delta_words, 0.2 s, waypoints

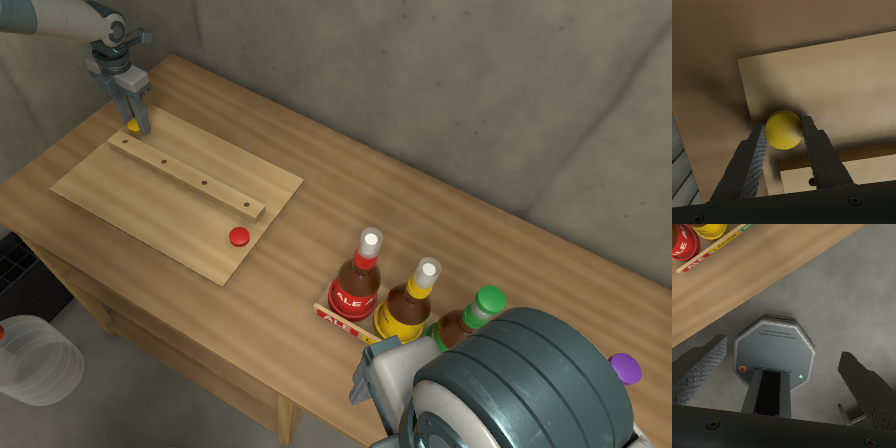R 100 462 41, 0 100 0, 37 0 -93, 128. L -392 821 793, 0 100 0, 87 0 -49, 41. Base. Camera 848, 9 83 55, 99 -10 0

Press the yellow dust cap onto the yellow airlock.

R right 0 L up 28 tipaway 0 close 39 B500500500
